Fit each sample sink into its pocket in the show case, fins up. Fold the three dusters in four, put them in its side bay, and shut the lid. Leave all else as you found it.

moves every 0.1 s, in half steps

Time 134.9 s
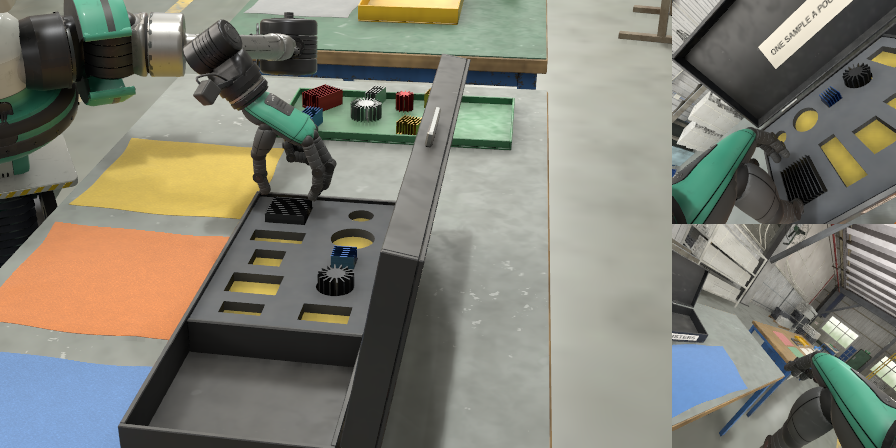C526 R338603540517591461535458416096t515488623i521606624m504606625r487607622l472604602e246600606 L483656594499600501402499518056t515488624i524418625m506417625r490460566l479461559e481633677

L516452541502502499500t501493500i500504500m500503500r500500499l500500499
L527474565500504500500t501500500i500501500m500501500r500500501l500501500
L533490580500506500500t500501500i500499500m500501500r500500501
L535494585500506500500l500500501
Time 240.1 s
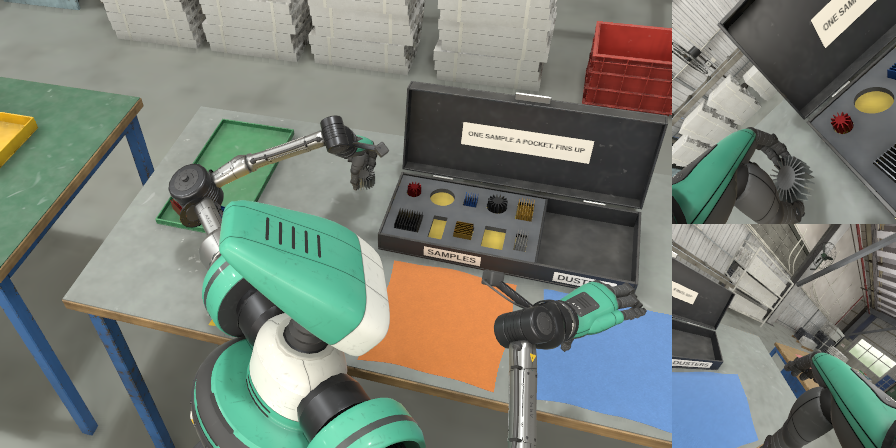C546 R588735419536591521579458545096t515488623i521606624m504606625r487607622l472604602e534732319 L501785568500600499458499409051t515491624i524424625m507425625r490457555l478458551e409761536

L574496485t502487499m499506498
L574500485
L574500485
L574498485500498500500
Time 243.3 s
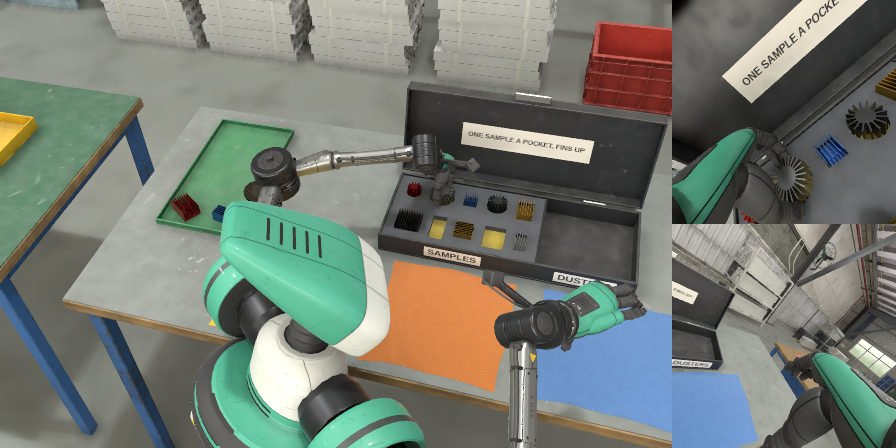C546 R588735419536591521579458545096t515488623i521606624m504606625r487607622l472604602e534733319 L546796563501600497461498408051t515491625i524424625m506426625r490457555l478458551e451759543

Lt500495500i500502500m500502500
Lt500501500i500500499m500499500
Lt500501500i500499500
Lt500502500i500498500m500498500
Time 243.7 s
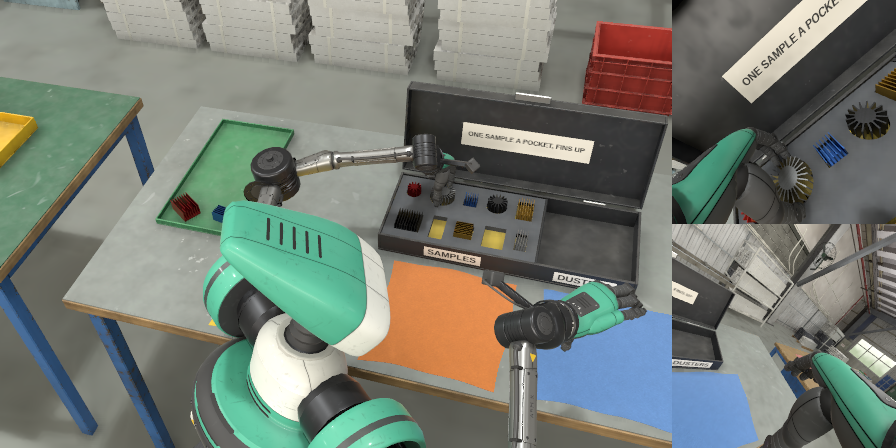C546 R588735419536591521579458545096t515488623i521606624m504606625r487607622l472604602e534733319 L546796563501600497461498408055t515493625i524422625m506424625r490457555l478458551e451759543

Lt500502500i500498500m500498500
Lt500504500i500495500m500495500
Li500491500m500490500r500501502l500501501
Lt500501500r500502506l501502505
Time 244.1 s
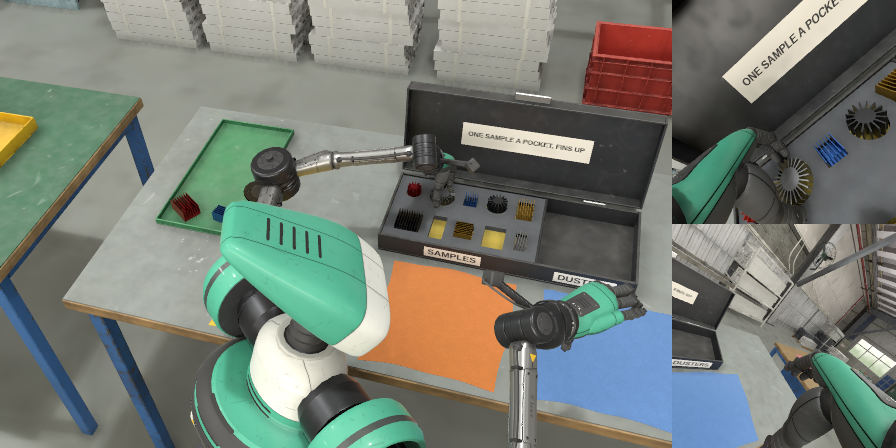C546 R588735419536591521579458545096t515488623i521606624m504606625r487607622l472604602e534733319 L546796563501600497461498408066t515496625i524415625m506416625r490457557l478459551e451759543

Lt500498500r500502504l500502504
Lr500502506l501501506
Lm500499500r500501505
Ll501500504
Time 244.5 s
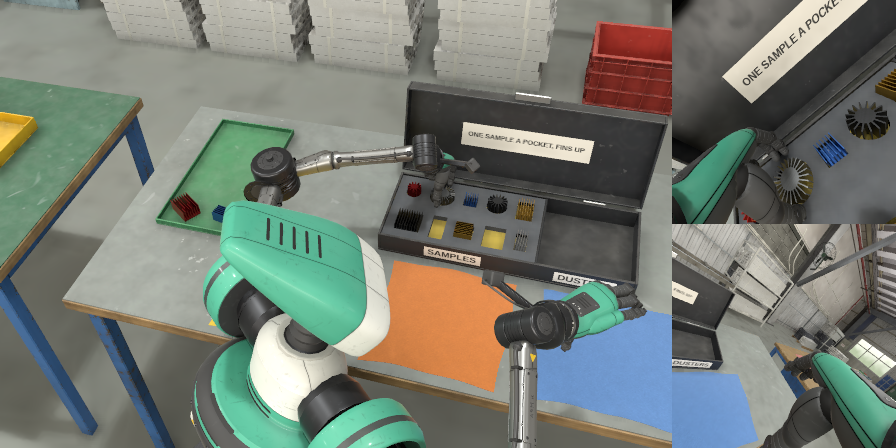C546 R588735419536591521579458545096t515488623i521606624m504606625r487607622l472604602e534733319 L546796563501600497461498408067t515494625i524413625m506413625r490460564l479461558e451759543

Lr500500502
hold
Lr500500501
L497484499
L497466499
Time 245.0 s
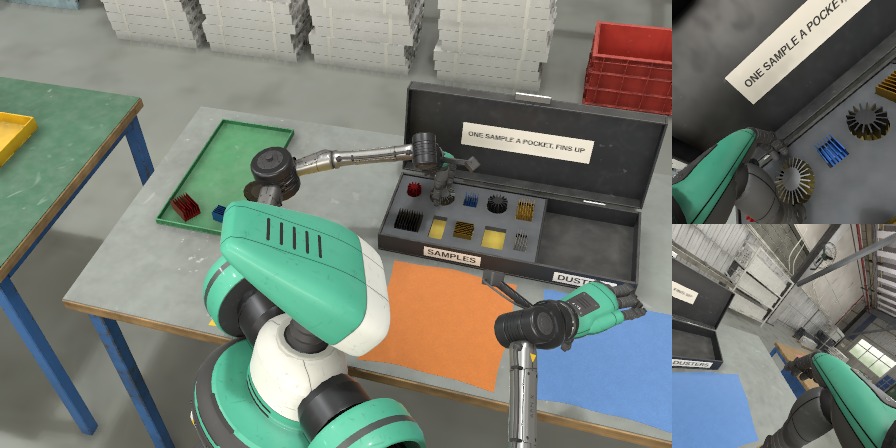C546 R588735419536591521579458545096t515488623i521606624m504606625r487607622l472604602e535733319 L546794563501600497461498408067t515494625i524413625m506413625r490460566l479460560e451759543

L493446500e499478498
L481438500500504500500e487474499
L456452503500510500500
L431474505500516500500
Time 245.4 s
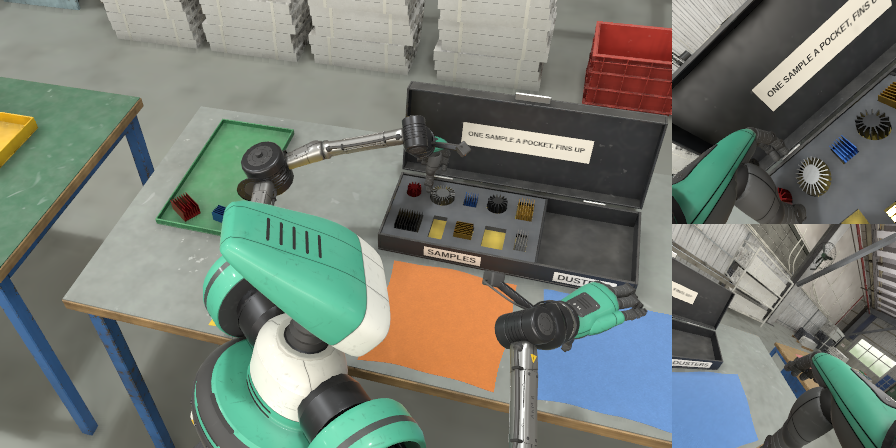C546 R588735419536591521579458545096t515488623i521606624m504606625r487607622l472604602e534732319 L540783564501600497456498410067t515494625i524413625m506413625r490460566l479460560e447755543

L418490506500520500500
L412494508500522500500
L411496506501522502500
L410496505501522502500
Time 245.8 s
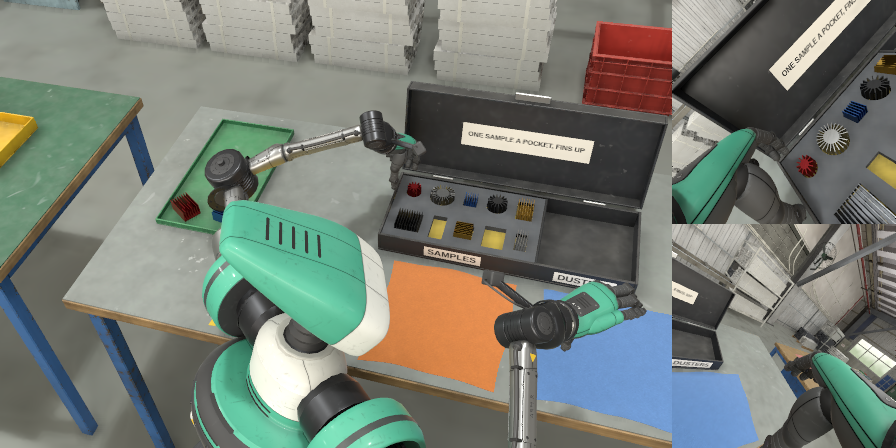C546 R588735419536591521579458545096t515488623i521606624m504606625r487607622l472604602e534732319 L521782565501600499443499418067t515494625i524413625m506413625r490460566l479460560e427758542

L410496505500522500500
L410498505500522500500
L411496506500522500500
L411496506499522503500
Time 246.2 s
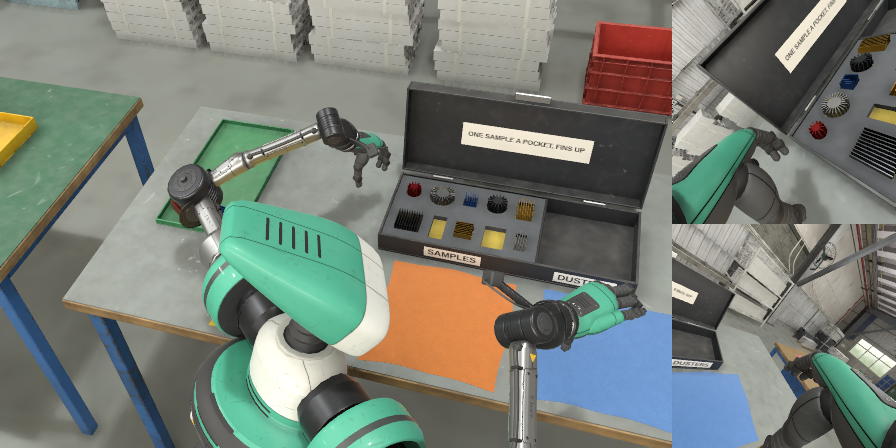C546 R588735419536591521579458545096t515488623i521606624m504606625r487607622l472604602e534732319 L501781566501600499430500429067t515494625i524413625m506413625r490460566l479460560e407761535

L418496504501520502500e436520461
L428498504500518500500
L446498505500514500500
L460498505500510500500
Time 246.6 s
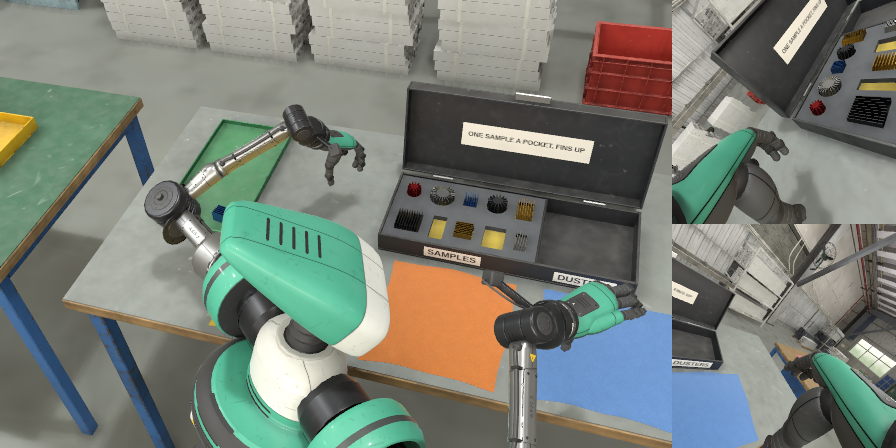C546 R588734419536591521579458545096t515488623i521606624m504606625r487607622l472604602e535733319 L487781567500600500422500438067t515494625i524413625m506413625r490460566l479460560e395765527

L477498501498506501500
hold
hold
hold
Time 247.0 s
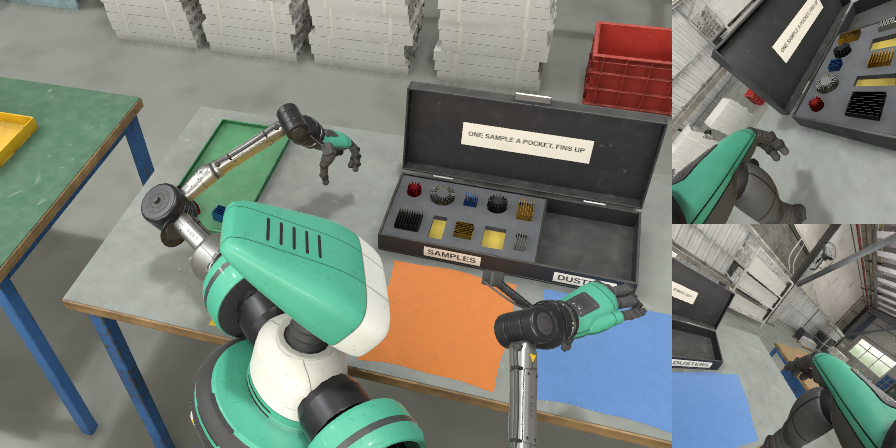C546 R588735419536591521579458545096t515488623i521606624m504606625r487607622l472604602e534733319 L485781567500600499421500439067t515494625i524413625m506413625r490460566l479460560e393765525

hold
hold
B500499507
B501498522
L500500500 B502496539
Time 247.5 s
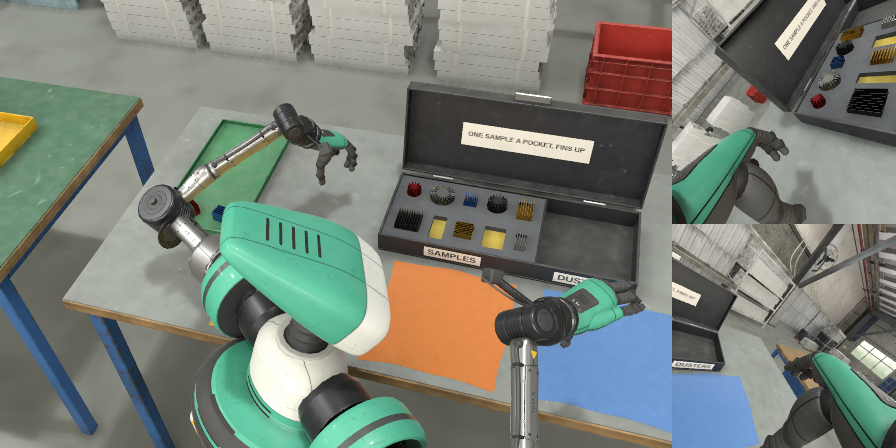C546 R588735423536591522577458547096t515488623i521606624m504606625r487607622l472604602e537733322 L481781568500600499422500437067t515494625i524413625m506413625r490460566l479460560e391765524

B502494552
B502493562
B503492566
B503492565
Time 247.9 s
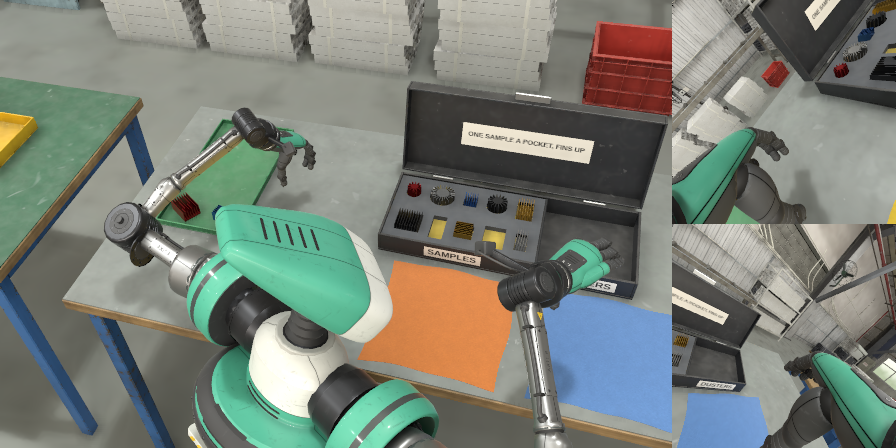C546 R586734445531591528568458560096t515488623i521606624m504606625r487607622l472604602e554733337 L456781569500600499435500424067t515494625i524413625m506413625r490460566l479460560e374765510

B502494558
B502495546
B501497530
B500499513
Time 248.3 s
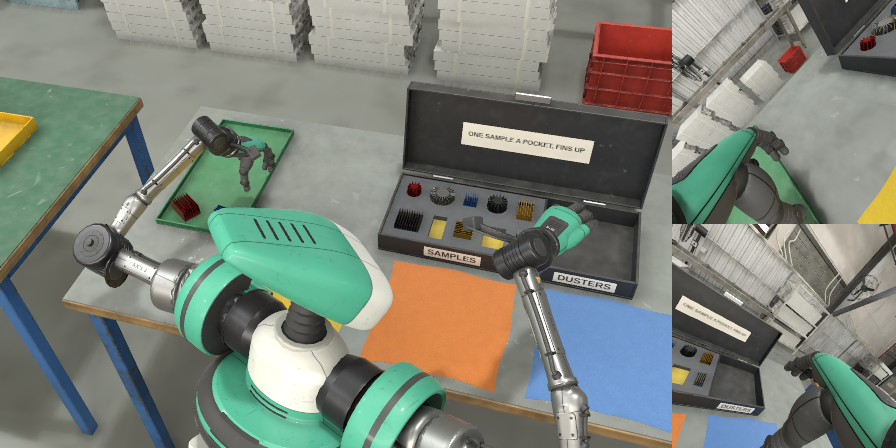C546 R582734463527591532559458569096t515488623i521606624m504606625r487607622l472604602e565732351 L435781567500600499446500416067t515494625i524413625m506413625r490460566l479460560e363765496

hold
hold
hold
hold
